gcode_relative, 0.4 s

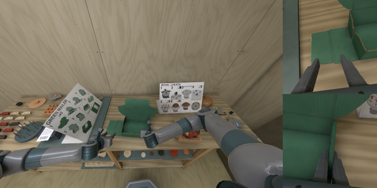R 514 -113 28, 63 -12 -77, -18 -98 0, 9. L 493 199 53, 66 -13 -74, -19 -98 0, 55. Base. Camera 136 -7 773, 74 -8 -67, -10 -99 0

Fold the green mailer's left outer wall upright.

T1 G91 G1 X-0.5 Y-3.1 Z1.4 A8.7 B-1.7 C-0.2 S0.0
T2 G91 G1 X-4.4 Y2.9 Z-21.7 A-1.1 B-5.1 C0.1 S55.4
